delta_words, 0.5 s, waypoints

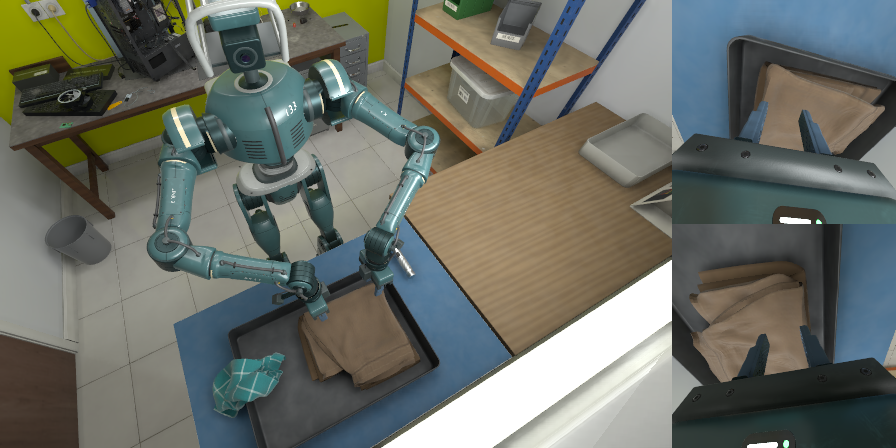R -88 897 287, 12 99 -7, -44 12 89, 44. L 73 894 358, -2 99 -15, 44 -13 -89, 44. Base. Camera 1021, -4 84 54, 100 4 0

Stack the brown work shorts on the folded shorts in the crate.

R left 5 down 6 away 5 tipaway 1 tipleft 1 L left 6 down 6 away 7 tipaway 1 B500500500
